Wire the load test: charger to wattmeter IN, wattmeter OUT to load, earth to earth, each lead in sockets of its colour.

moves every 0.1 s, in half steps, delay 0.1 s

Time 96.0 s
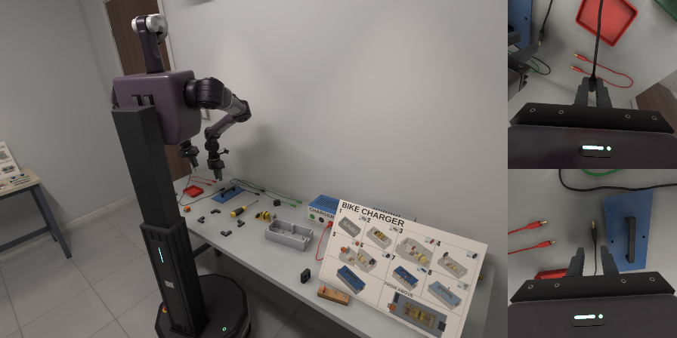C524 R429686629504600504569500428028e475577587 L393669647518597519405512530012e314564631

hold
R503518497
R507538495
R507554495
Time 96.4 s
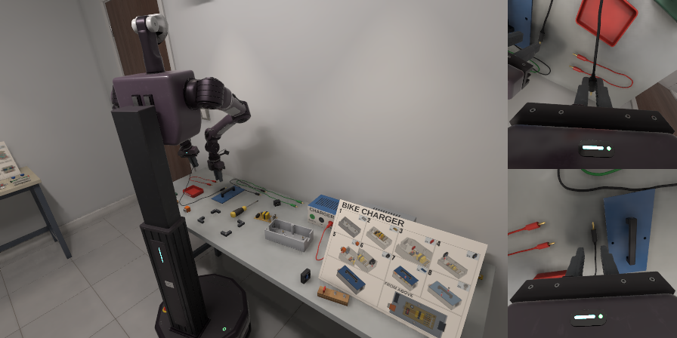C524 R429689629504600504569500428028e475578587 L393669647518597519405512530012e314564631

R508560497
R507552495500498500500
R504538498
R501528498
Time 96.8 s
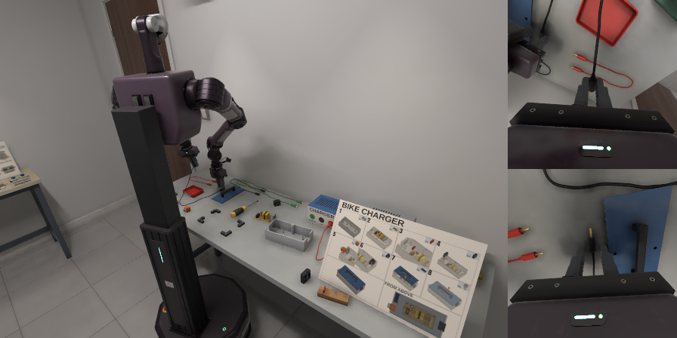C524 R430701629504600503570500428028e469584585 L393669647518597519405512530012e314564631

R501518498
R503508497
hold
hold
